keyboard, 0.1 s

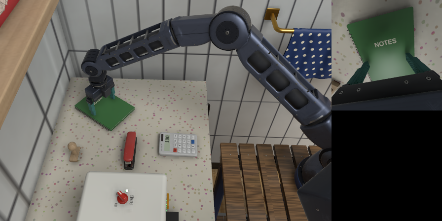R -255 1010 895, 0 100 0, 60 0 80, 102. Camera 1042, 0 76 65, 100 -1 0

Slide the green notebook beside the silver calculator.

> f4 s1
